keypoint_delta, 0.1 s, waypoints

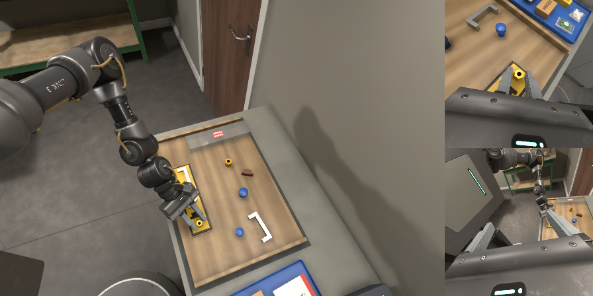R -4 333 -124, -62 34 71, 77 5 64, 110. L -45 756 206, 57 67 -48, -64 0 -77, 27. Camera 799, 3 85 53, 100 -4 0

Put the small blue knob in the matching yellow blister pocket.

R500500500 L501494499502500502501500502
